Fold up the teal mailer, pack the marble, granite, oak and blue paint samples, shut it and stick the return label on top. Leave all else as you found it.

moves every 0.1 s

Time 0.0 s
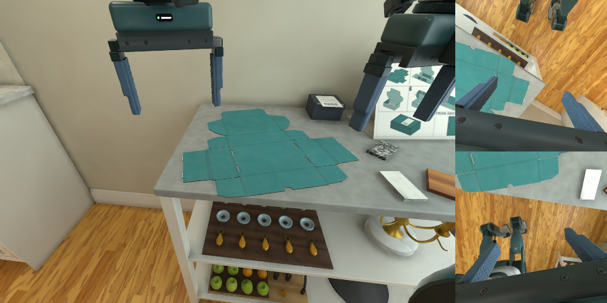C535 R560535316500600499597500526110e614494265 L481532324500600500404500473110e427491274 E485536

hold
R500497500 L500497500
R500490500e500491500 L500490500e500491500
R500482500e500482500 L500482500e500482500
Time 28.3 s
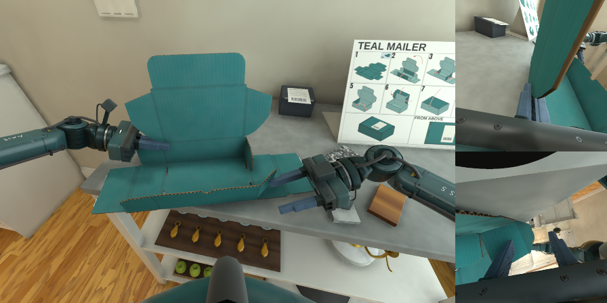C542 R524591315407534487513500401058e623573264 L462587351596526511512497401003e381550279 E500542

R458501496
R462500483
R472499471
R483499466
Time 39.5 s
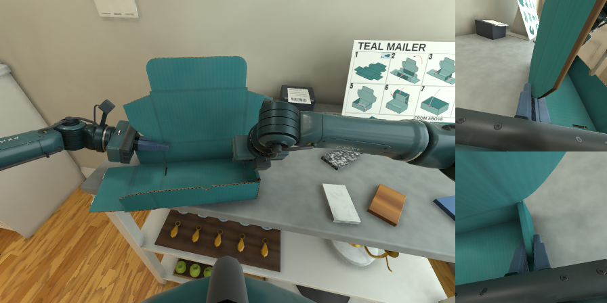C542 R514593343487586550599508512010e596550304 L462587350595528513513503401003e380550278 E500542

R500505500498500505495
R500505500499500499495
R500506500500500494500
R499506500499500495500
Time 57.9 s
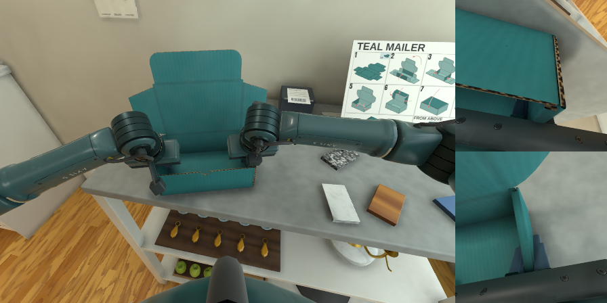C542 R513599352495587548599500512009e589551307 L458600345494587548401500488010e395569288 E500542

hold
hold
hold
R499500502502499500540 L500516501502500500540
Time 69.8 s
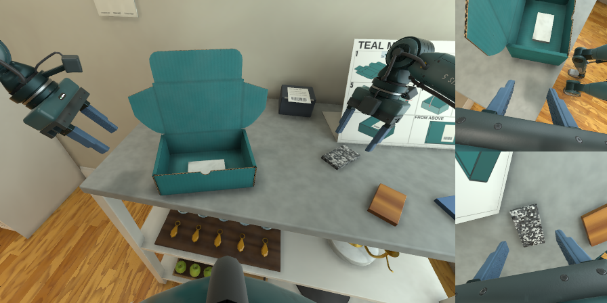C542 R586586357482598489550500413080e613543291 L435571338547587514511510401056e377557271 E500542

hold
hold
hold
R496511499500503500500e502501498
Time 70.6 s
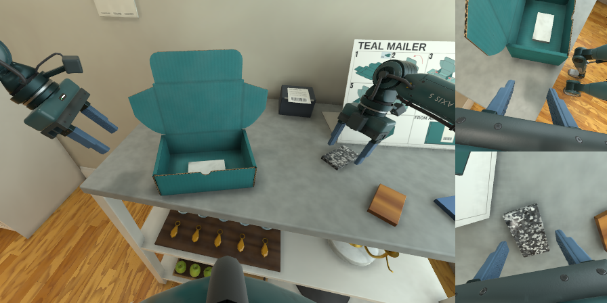C542 R582598355482598490545499411080e615547289 L435572338547587514511510401056e377557270 E500542

R497517499
R498509499
R499503499
R500500500
hold
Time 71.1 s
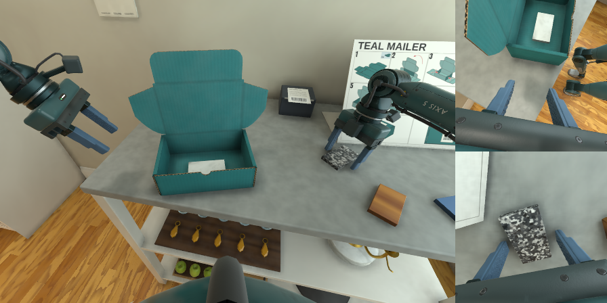C542 R582601355482598490545499411080e615548289 L435572338547587514511510401056e377557270 E500542

R500500500500501500460
R500500500500501500460
R500500500500500500460
R500500500500500500460
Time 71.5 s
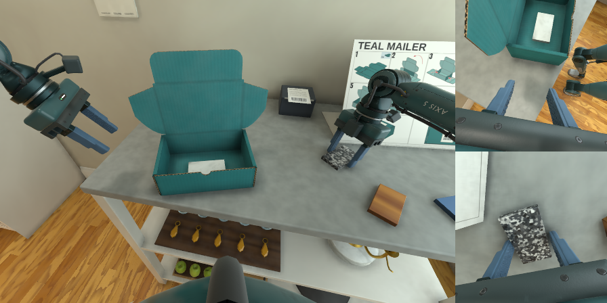C542 R582601355482598490544499410057e615549289 L435572338547587514511510401056e377557270 E500542

R500500500500500500460
R500500500500500500490
R500498500500500500490
R500487500500500500490
R497473500
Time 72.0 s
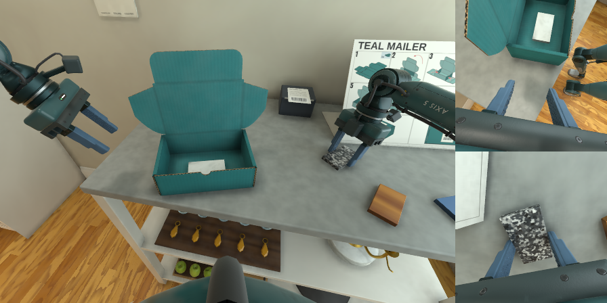C542 R582600355482598490544499410056e615548289 L435572337547587514511510401056e377557270 E500542

R484465497500502500500
R468465494500505500500
R456472491500506500500
R452478490500506500500
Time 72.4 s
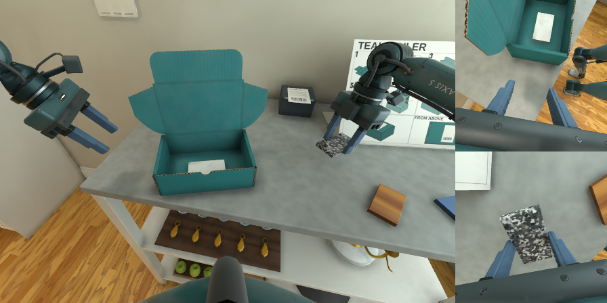C542 R571586353482598492539499408056e613544291 L435572338547587514511510401056e377557270 E500542

R449483489500506500500
R448485490500506501500
R448488490500506501500
R448489491500506501500e481493516
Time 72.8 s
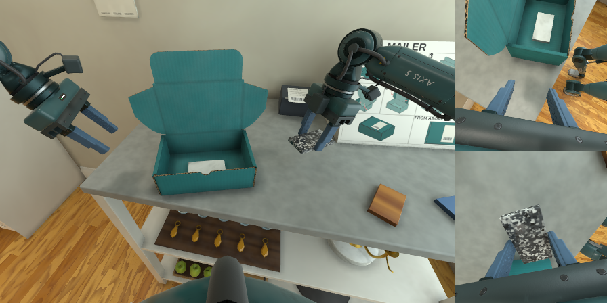C542 R550580348481598493531499405056e608542296 L435572338547587514511510401056e377557270 E500542

R447491491500506500500e478492516
R447492491500506500500
R447493491501506500500
R446494492501506501500
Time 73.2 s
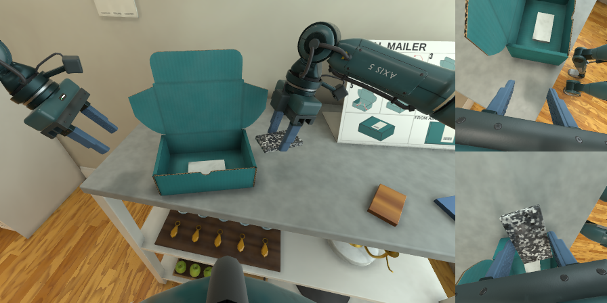C542 R528577344481598495523499403056e597539303 L435572337547587514511510401056e377557270 E500542

R446496494500506501500
R446497495500506501500
R446498496500505500500
R446500497500504500500
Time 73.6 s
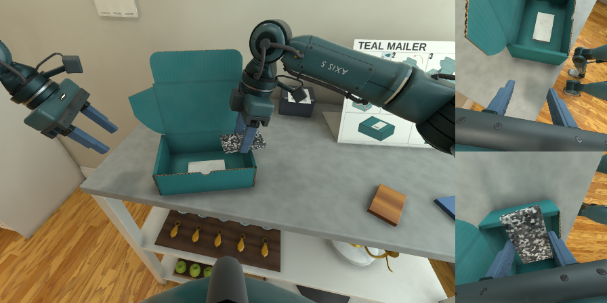C542 R505576342480598496514499401056e581538310 L435572337547587514511510401056e377557270 E500542

R447502500500503501500
R450504503
R468504502
R488502501501500500500
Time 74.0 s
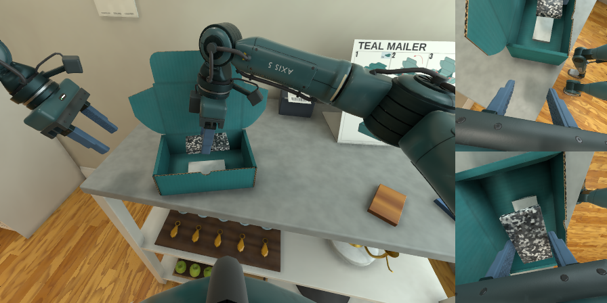C542 R486577342480598496512499401056e565537313 L435572337547587514511510401056e378557270 E500542

hold
hold
hold
hold
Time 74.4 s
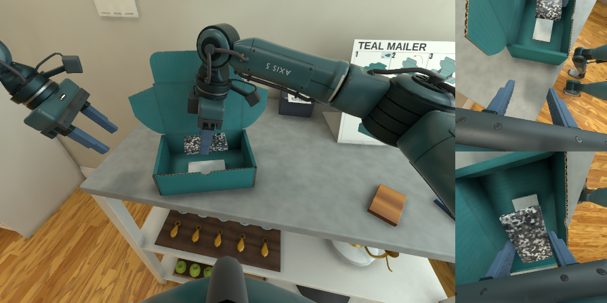C542 R486577342480598497512500401056e564537313 L435572338547587514511510401056e377557270 E500542

R500517500500502500500
R499535500500504500500
R498543499500505500500
R498537500500504500500
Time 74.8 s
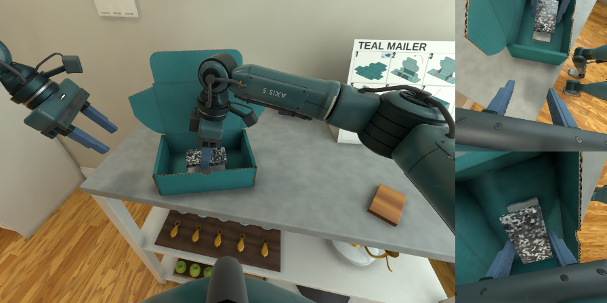C542 R485591342480598498506500400056e565543313 L435572337547587514511510401056e377557270 E500542

R499529500
R500521500500501500500
R500511500
hold
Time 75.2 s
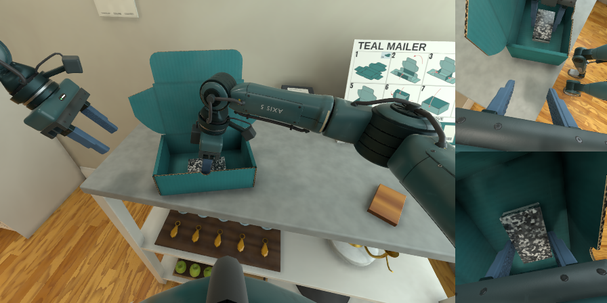C542 R485598342479598499505500400056e565548313 L435572338547587514511510401056e377557270 E500542

hold
hold
R500502499500500500524
hold
hold
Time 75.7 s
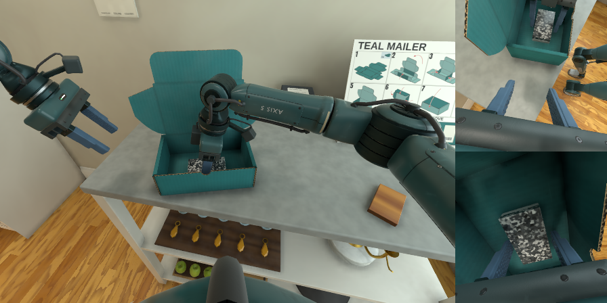C542 R485598342479598498505499400070e565548313 L435572337547587514511510401056e377557270 E500542

hold
hold
hold
R500488500
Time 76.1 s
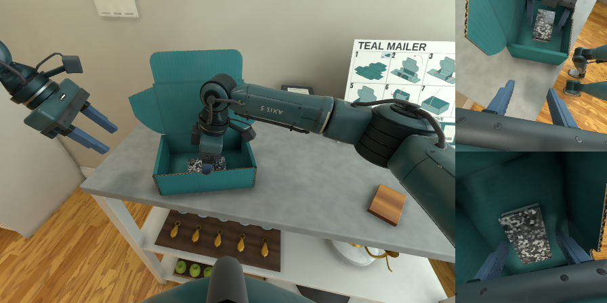C542 R485598342479598499505500400080e565548313 L435572338547587514511510401056e377557270 E500542

R500467500
R504451499500499500500
R511449498500497500500
R526458495500494499500
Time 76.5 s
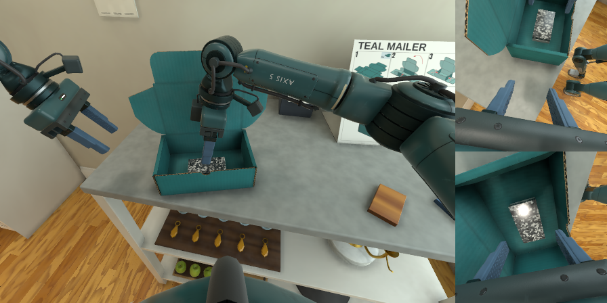C542 R488580341479598498508500400080e567540313 L435572338547587514511510401056e378557270 E500542

R542473492500492499500
R554484489500490499500
R558491488499489499500
R559495488499488499500
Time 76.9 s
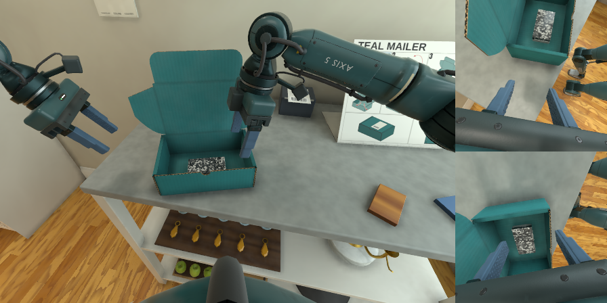C542 R510573337481598496522500402080e584537309 L435571338548587514511510401056e377557270 E500542

R559498488499488499500
R560500488500488499500
R560502488499488499500
R560503488499488499500
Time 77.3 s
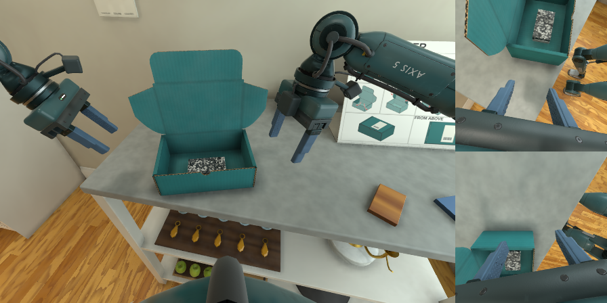C542 R534572332482598493538500408080e603539299 L435572338548587514511510401056e377557270 E500542

R559504487499489500500
R560505487499489500500e537501463
R559506487499488500500
R558508487499488499500
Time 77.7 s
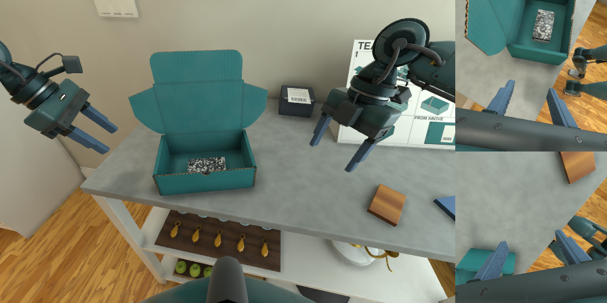C542 R559575327483598489553500415080e619540285 L435572338548587514511510401056e377557270 E500542

R559510487499488499500
R558511487500489500500
R557513487500489500500
R554518486499489500500
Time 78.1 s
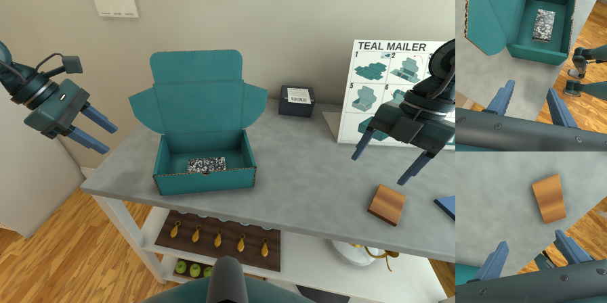C542 R583580322485598487566500425080e629542269 L435572338548587514511510401056e377557270 E500542

R552525486499488500500
R540522488499491500500
R520512494500495499500
hold
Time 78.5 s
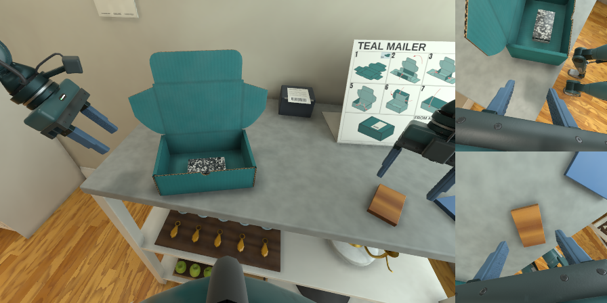C542 R596587318486598485574500432080e633543259 L435572338547587514511510401056e377557270 E500542

hold
hold
R498512499
R496524498
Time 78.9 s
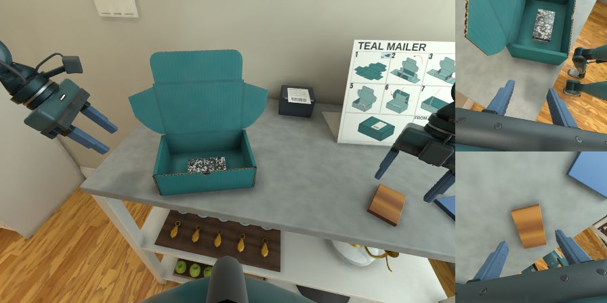C542 R595590318487598485574499432080e633543259 L435572338547587514511510401056e377557270 E500542

R496529496
R496526496
R496522497
R497517498
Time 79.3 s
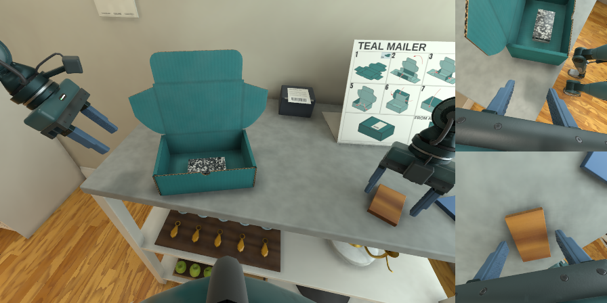C542 R593600317487598485573499432080e633545257 L435572338547587514511510401056e377557270 E500542

R498510499
hold
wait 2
R500500500500500500460
R500500500500500500460
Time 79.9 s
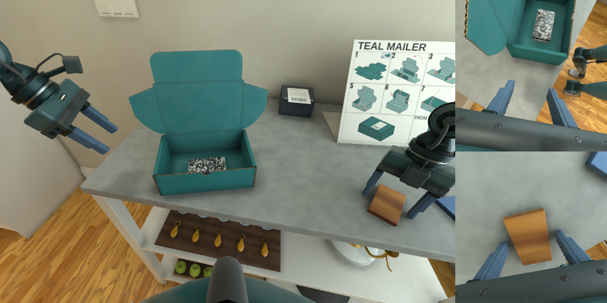C542 R593602317486598485573500432079e633546257 L435572338547587514511510401056e377557270 E500542

R500500500500500500460
R500500500500500500460
R500500500500500500460
R500500500500500500490
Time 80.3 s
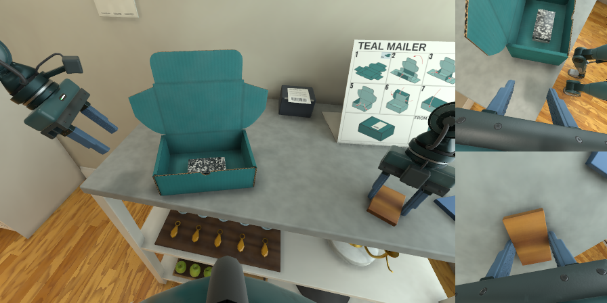C542 R593602316486598485573500432055e633546257 L435572338547587514511510401056e377557270 E500542

R500493500500500500490
R500480500500500500490
R491470503500502500500
R474467507500506500500
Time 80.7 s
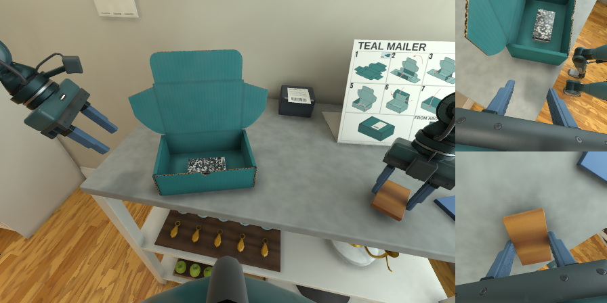C542 R592595317486598485573500431055e633545258 L435572338547587514511510401056e377557270 E500542

R460471511500509500500e491494528
R452476514500510500500e488495532
R450481514500510500500
R449485514500510500500
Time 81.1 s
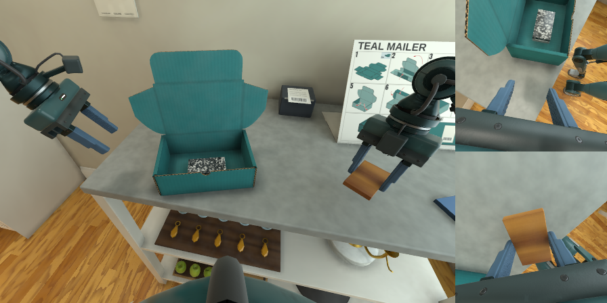C542 R574585322485598487563499422055e628543271 L435572338547587514511510401056e377557270 E500542

R449487514501510500500
R447488515501510500500
R448490515500509501500
R448491515500509501500
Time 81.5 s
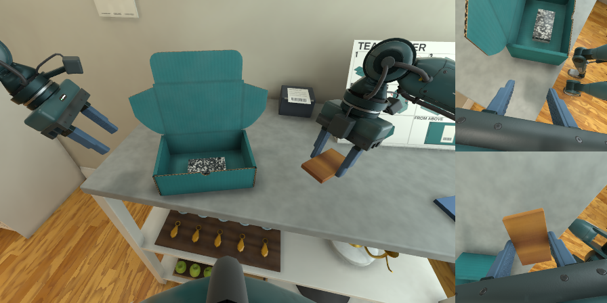C542 R552580327484598489552499414055e617543287 L435572338547587514511510401056e377557270 E500542

R447492514501510501500e468493533
R446493514501510500500
R447495513500510500500
R448496513500510501500
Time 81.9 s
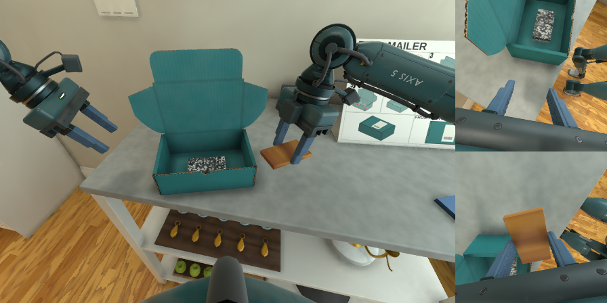C542 R530576333483598492539499408055e602540300 L435571337547587514511510401056e378557271 E500542

R448497513501510501500
R446498513501510501500
R446499512500509501500
R447500511500509501500
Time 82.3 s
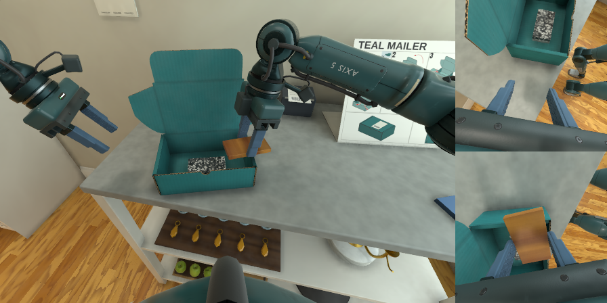C542 R508575338481598494526499403055e584538309 L435571338547587514511510401056e378557271 E500542

R446502511501510501500
R447505509501510501500
R459506506501508501500
R479503503
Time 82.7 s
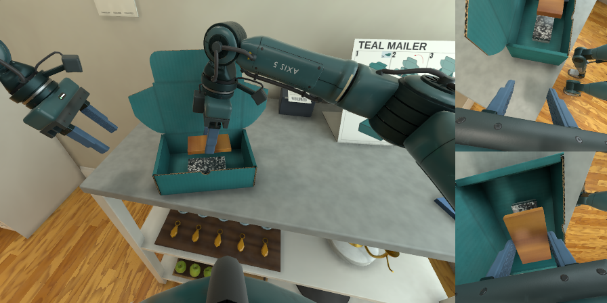C542 R487577341480598497513499401055e566537313 L435571337547587514511510401056e378557271 E500542

hold
hold
hold
R500501500
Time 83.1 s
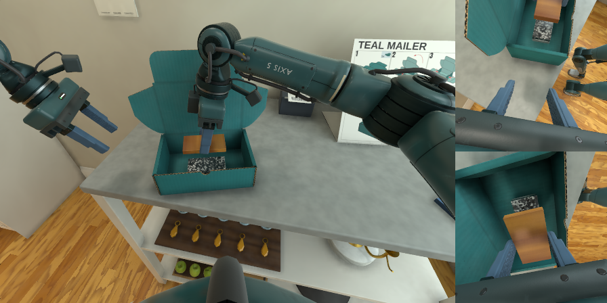C542 R486577342479598498512500401055e565537313 L435571338547587514511510401056e377557271 E500542

hold
R500501500
hold
hold
hold
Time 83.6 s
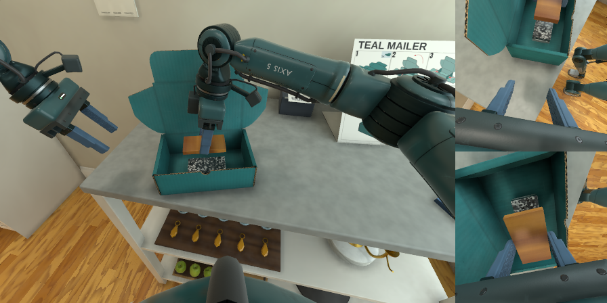C542 R486577342479598498512500401055e565538313 L435571338547587514511510401056e377557271 E500542

R500516500
R500531501
R501536501
R501530500
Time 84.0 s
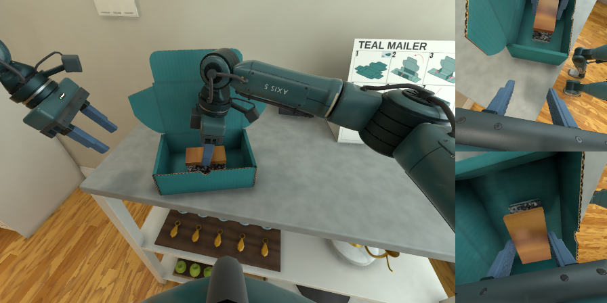C542 R486589342479598497512500401055e565543313 L435571337547587514511510401056e377557270 E500542

R500524499
R500518500
R500510500
hold
hold
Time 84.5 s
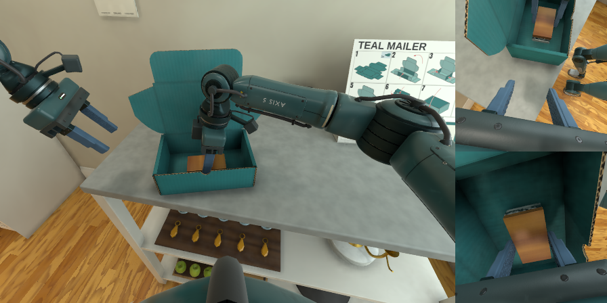C542 R486594342479598497512500401055e566546313 L435571338547587514511510401056e377557271 E500542

R500504500500500500525
hold
R500503501
hold
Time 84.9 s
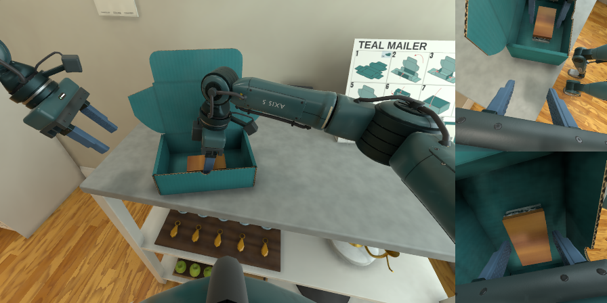C542 R486595342480598497512500401075e566547313 L435571337547587514511510401056e377557270 E500542

hold
hold
R500496500
R500478500
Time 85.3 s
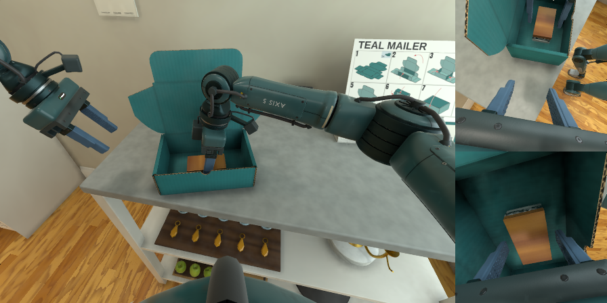C542 R486594342479598497512500401080e566546313 L435571338547587514511510401056e377557271 E500542

R502459499500501500500
R513453496500504499500
R527462492499508499500
R542474489499513499500
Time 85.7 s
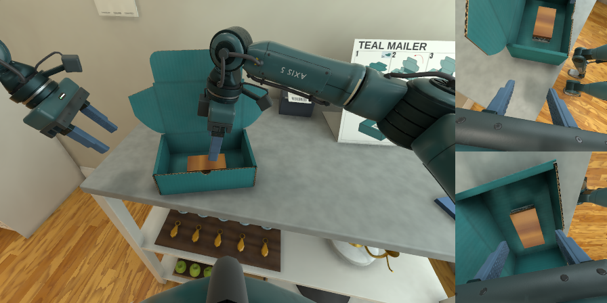C542 R494577340480598499504499400080e570538312 L435571338548587514511510401056e378557271 E500542

R551484487499516498500
R555491485499516498500
R557494485499516498500
R557496484499517498500
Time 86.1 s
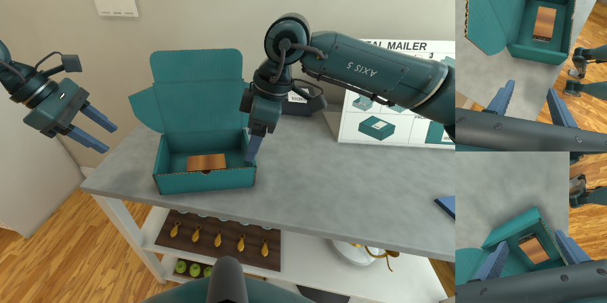C542 R516573334483598503480499402080e591536306 L435571338548587514511510401056e377557271 E500542

R557498484499517498500e548496472
R558499484499517499500
R558500485499516499500
R558501484499516499500
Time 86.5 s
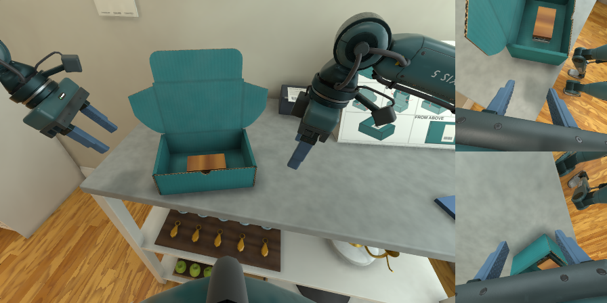C542 R540572328485599506458499409080e611536293 L435571338548587514511510401056e377557271 E500542

R557501485500516499500
R557502485500517499500
R556503485500517499500
R557504484500517499500
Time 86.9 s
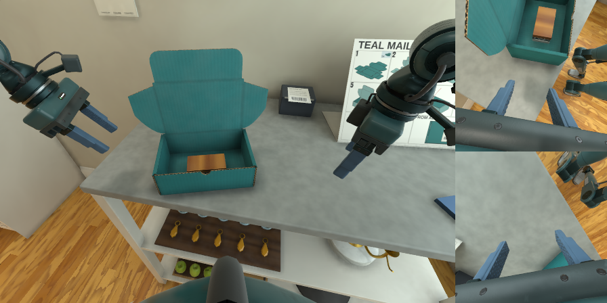C542 R564573322488599510437500422080e626538274 L435571338548587514511510401056e377557271 E500542

R557504485500516499500
R558504485500516500500
R558505485500516500500
R557506485501517500500
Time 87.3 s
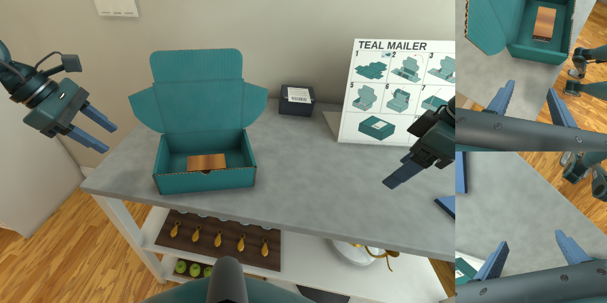C542 R587575316490599513421500439080e635539252 L435571338548587514511510401056e377557271 E500542

R556507485501517500500
R556508485501517500500
R556509485501516500500
R557511486501516500500
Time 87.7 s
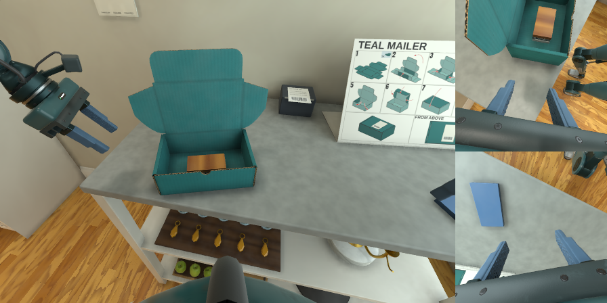C542 R611579310493598517408500460080e636539232 L435571338548587514511510401056e377557271 E500542

R556514487501516500500
R554519488501517501500e497500472
R549521489502516501500e497503479
R532514494502510500500e497501488
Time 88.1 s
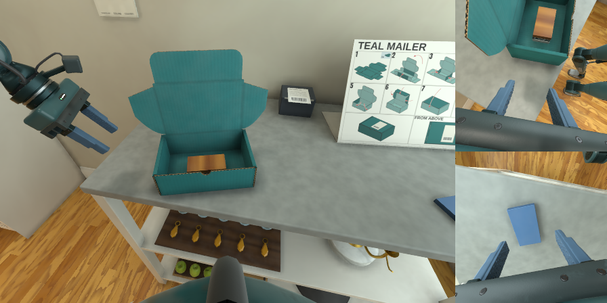C542 R632587305495598520402499482080e635539220 L435572338547587514511510401056e377557270 E500542

R512505498e499499495
hold
hold
hold
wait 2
